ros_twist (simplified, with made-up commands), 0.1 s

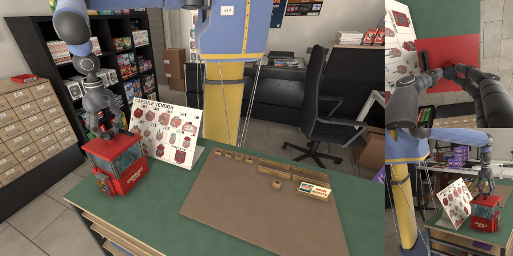R 675 -565 265, 2 0 -100, 82 -58 1, 24, tips 0 -24 176, 15 23 178, -15 21 178. Base. Camera 1244 -208 650, -84 -4 -55, -3 100 -2

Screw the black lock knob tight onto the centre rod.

twist: {linear: {x: -0.001, y: -0.006, z: 0.002}, angular: {x: 0.01, y: 0.00, z: 1.49}}
gripper: {position: 0.028}
thumb: {thumb_x: 0.000, thumb_y: 0.000, thumb_z: 0.000}
index: {index_x: 0.000, index_y: 0.010, index_z: 0.001}
middle: {middle_x: 0.000, middle_y: 0.009, middle_z: 0.000}
cmd_vel: {linear: {x: 0.000, y: 0.000}, angular: {z: 0.00}}
